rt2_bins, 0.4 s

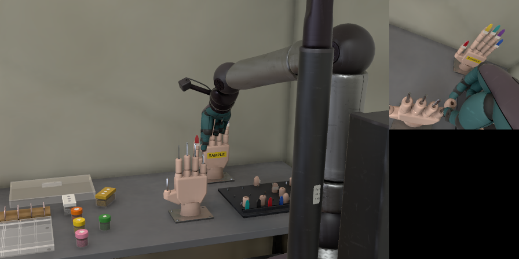R 504 71 202, 6 17 -98, 93 -37 -1, 6, tips 15 32 124, 16 61 125, 7 46 63, -10 43 55, -22 42 51. Camera -708 657 616, 88 -40 -27, -42 -91 1

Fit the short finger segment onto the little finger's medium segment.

0 127 129 119 125 125 128 255 128 128 128 128 128 128 128 128 128 128 128 128 128 128 128
